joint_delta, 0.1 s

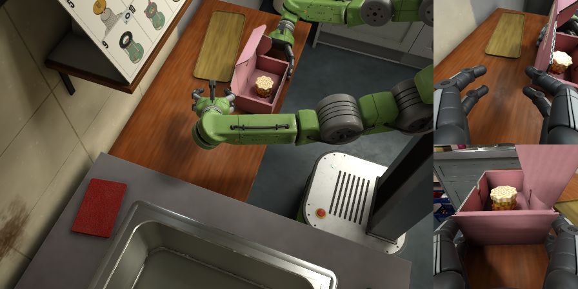R joints 12 0 51 20 109 -117 18, 507 -46 849, 0 95 -30, 100 0 0, 117, tips 18 -68 147, 18 65 147, -18 65 148, -18 -65 148. L joints 24 11 52 27 96 -114 36, 619 200 926, 29 -80 -53, -94 -34 0, 58, tips 19 37 147, 18 -37 147, -18 -37 147, -18 37 146. Torso joints 715. Base. Camera 342 874 1831, 19 -49 -85, -93 -37 0

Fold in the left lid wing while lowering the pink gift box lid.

R500501498500498502499485t500523505i500466503m500463502r500538502 L514396576543521467524501t500500500i500500500m500500500r500500501 B500500500
